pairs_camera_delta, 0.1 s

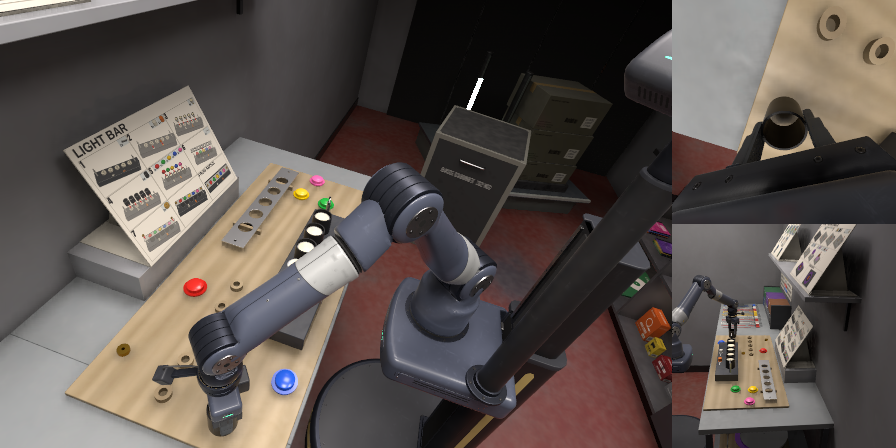R -208 341 690, -16 75 64, -40 -64 66, 55. Base. Camera 795, 17 -76 -63

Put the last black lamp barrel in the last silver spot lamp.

position x=+8 y=-31 z=-26 rotation rx=-0.1 ry=+0.0 rz=+0.0 grip=-14 | base forward=+0 left=+0 turn_left=+0.0
